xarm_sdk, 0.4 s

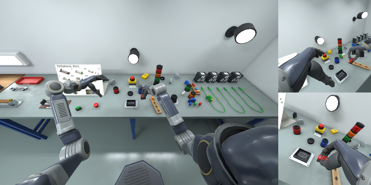R 580 -176 950, 11 29 -95, 97 -25 3, 11, tips 15 32 125, 24 57 126, 6 59 125, -10 43 56, -22 42 50. L 588 94 1101, 3 -61 -79, -81 45 -37, 96, tips 15 12 123, 21 -106 124, 4 -106 125, -13 -107 122, -28 -104 102. Base. Camera 111 -20 1517, 66 -17 -73, -25 -97 0
right.set_servo_cartesian([579.8, -175.8, 950.5, 178.1, -18.1, 76.2])
right.set_gripper_position(100)
right.move_thumb(14.9, 31.9, 124.6)
right.move_index(23.8, 57.0, 126.0)
right.move_middle(5.7, 59.5, 124.9)
right.move_ring(-10.1, 43.3, 55.7)
right.move_little(-22.0, 41.8, 50.5)
left.set_servo_cartesian([588.0, 93.6, 1100.7, -155.0, -28.9, -131.4])
left.set_gripper_position(850)
left.move_thumb(15.0, 11.9, 123.1)
left.move_index(21.1, -105.6, 124.2)
left.move_middle(4.0, -106.2, 125.3)
left.move_ring(-12.6, -106.9, 121.5)
left.move_little(-28.1, -104.4, 102.2)
base.move(0.0, 0.0, 0.0)

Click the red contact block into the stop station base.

right.set_servo_cartesian([621.0, -94.1, 926.7, 178.4, -18.4, 71.5])
right.set_gripper_position(0)
right.move_thumb(18.4, 47.9, 119.6)
right.move_index(21.8, 47.1, 123.0)
right.move_middle(5.3, 54.5, 122.8)
right.move_ring(-10.2, 43.5, 55.5)
right.move_little(-21.3, 41.0, 51.1)
left.set_servo_cartesian([588.2, 94.0, 1101.0, -154.9, -28.9, -131.4])
